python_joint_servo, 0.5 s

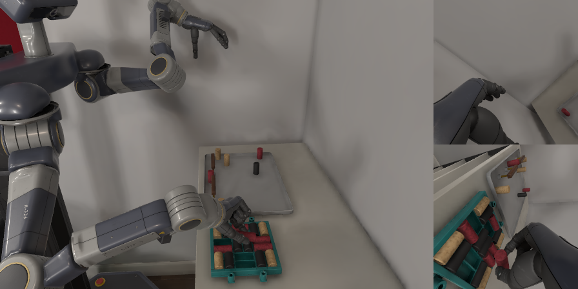R joints 72 56 -73 93 85 -63 -92, 545 -277 944, 64 -6 -77, 7 100 -2, 8, tips 15 32 124, 16 64 125, 7 44 64, -10 42 57, -22 41 52. L joints -22 105 43 98 -54 -115 -64, 489 303 1288, 31 8 -95, -95 12 -30, 96, tips 15 12 123, 21 -106 124, 4 -106 125, -13 -107 122, -28 -104 102. Torso joints 578. Base. Camera 464 -827 1471, 3 89 -45, 100 -5 -2
right.servo_j([1.257, 0.978, -1.281, 1.627, 1.480, -1.095, -1.606])
right.gripper.move(0.008)
right.move_thumb(0.015, 0.032, 0.124)
right.move_index(0.016, 0.064, 0.125)
right.move_middle(0.007, 0.044, 0.064)
right.move_ring(-0.010, 0.042, 0.057)
right.move_little(-0.022, 0.041, 0.052)
left.servo_j([-0.385, 1.828, 0.750, 1.714, -0.937, -2.010, -1.112])
left.gripper.move(0.096)
left.move_thumb(0.015, 0.012, 0.123)
left.move_index(0.021, -0.106, 0.124)
left.move_middle(0.004, -0.106, 0.125)
left.move_ring(-0.013, -0.107, 0.122)
left.move_little(-0.028, -0.104, 0.102)
torso.move(0.578)
base.move(0.000, 0.000, 0.000)

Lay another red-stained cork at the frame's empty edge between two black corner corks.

right.servo_j([1.362, 0.905, -1.322, 1.580, 1.508, -1.083, -1.904])
right.gripper.move(0.000)
right.move_thumb(0.015, 0.038, 0.122)
right.move_index(0.016, 0.059, 0.124)
right.move_ring(-0.010, 0.042, 0.058)
right.move_little(-0.021, 0.041, 0.052)
left.servo_j([-0.385, 1.827, 0.749, 1.714, -0.937, -2.009, -1.111])
base.move(0.000, 0.000, 0.001)
